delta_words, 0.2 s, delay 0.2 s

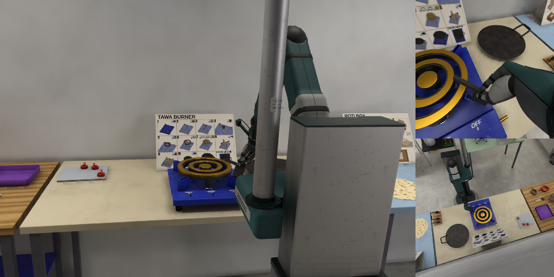R 152 499 1448, -56 83 2, 57 37 73, 0, tips 16 39 124, 17 58 126, 7 45 63. Base. Camera 1464, 1 26 97, 100 -3 0

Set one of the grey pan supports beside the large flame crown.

R left 6 down 1 away 3 tipaway 0t501509497i502488496m500500500 B500500500
